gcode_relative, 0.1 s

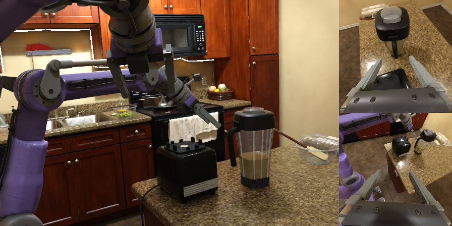R 239 -57 436, 38 65 -66, 88 -48 4, 80. L 627 296 259, 69 -14 -71, -21 -98 0, 80. Camera -2 -621 492, 44 88 -17, 89 -46 -6

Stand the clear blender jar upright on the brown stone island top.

M2
